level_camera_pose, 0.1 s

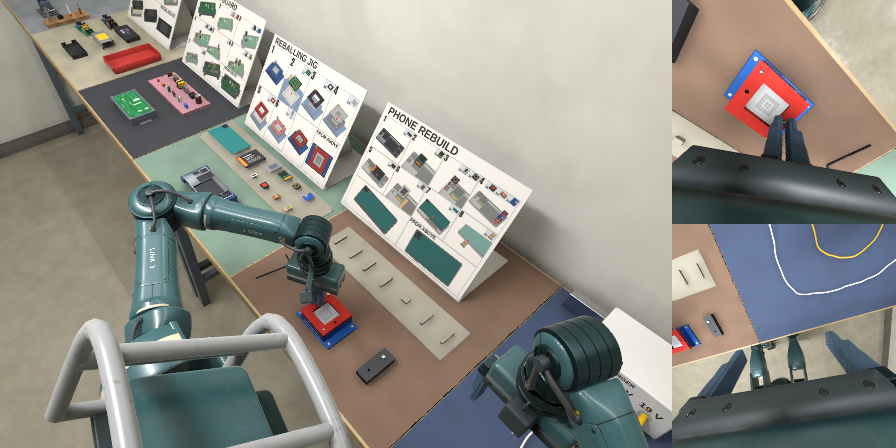R 240 619 213, 0 100 0, 59 0 -81, 110. L -30 839 559, 2 100 0, -93 1 37, 6. Base. Camera 890, 1 73 68, 100 -1 0
R560655303500600500559500419110 L493710390502600500407501537006 B500500500

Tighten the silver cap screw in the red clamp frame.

L492710390501600501438500579000
